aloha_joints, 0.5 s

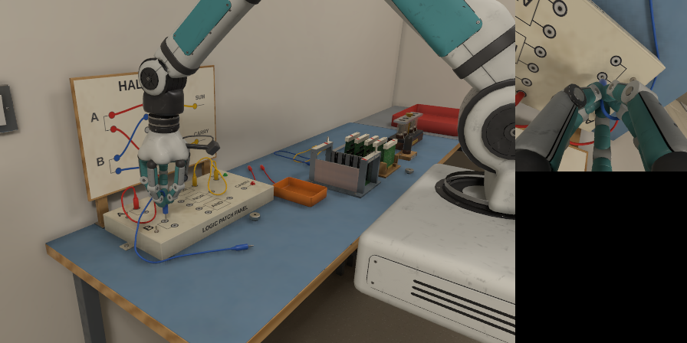R joints -11 36 96 0 44 -61, 631 108 100, 6 1 -100, 31 95 3, 7, tips 0 -8 148, 8 0 144, 7 12 149, -6 12 149, -9 0 145. Torso joints 714. Base. Camera 24 591 440, 56 -75 -35, -80 -61 1
[-0.185, 0.625, 1.681, 0.001, 0.775, -1.068, 0.05, 0.000, -0.008, 0.148, 0.008, 0.000, 0.144, 0.007, 0.012, 0.149, -0.006, 0.012, 0.149, -0.009, 0.000, 0.145, 0.714, 0.000, 0.000, 0.000]

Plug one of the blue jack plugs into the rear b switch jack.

[-0.188, 0.652, 1.665, 0.001, 0.765, -1.065, 0.00, 0.000, -0.005, 0.147, -0.006, 0.003, 0.135, 0.005, 0.007, 0.147, -0.004, 0.006, 0.147, 0.005, 0.004, 0.135, 0.714, 0.000, 0.000, 0.000]
